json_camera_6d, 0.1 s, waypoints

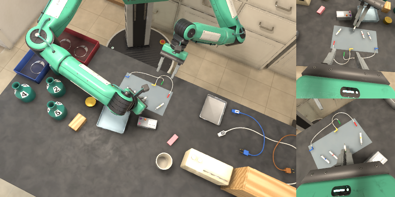R -27 6 975, 36 -5 93, 69 69 -23, 6. L 82 -121 994, -35 80 49, -88 -46 12, 63. Camera 962, 7 -37 -93
{"right": {"position": [-0.027, 0.006, 0.975], "rotation": [0.634, -0.721, -0.281, 0.687, 0.691, -0.225], "gripper": 0.006}, "left": {"position": [0.082, -0.121, 0.994], "rotation": [-0.320, 0.386, -0.865, -0.882, -0.455, 0.123], "gripper": 0.063}}

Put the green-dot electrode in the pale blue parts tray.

{"right": {"position": [-0.065, 0.023, 0.953], "rotation": [0.707, -0.635, -0.310, 0.578, 0.772, -0.264], "gripper": 0.000}, "left": {"position": [0.083, -0.130, 0.976], "rotation": [-0.327, 0.380, -0.865, -0.876, -0.465, 0.127], "gripper": 0.110}}
